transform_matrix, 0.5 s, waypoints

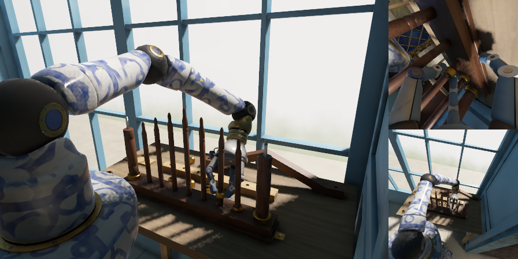R 435 -127 70, -73 -7 -68, 42 -83 -37, 56, tips 0 -24 147, 55 32 147, -17 11 147. Base. Camera -115 -400 473, 79 51 -34, 53 -85 -4
matrix: 0.532 0.422 -0.734 0.435 0.556 -0.828 -0.073 -0.127 -0.639 -0.369 -0.675 0.070; gripper: 0.056; thumb: 0.000 -0.024 0.147; index: 0.055 0.032 0.147; middle: -0.017 0.011 0.147
base: 0.000 0.000 0.000

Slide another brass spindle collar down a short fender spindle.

matrix: 0.533 0.423 -0.733 0.435 0.556 -0.828 -0.074 -0.127 -0.638 -0.368 -0.676 0.064; gripper: 0.041; thumb: 0.000 -0.019 0.145; middle: -0.013 0.005 0.145
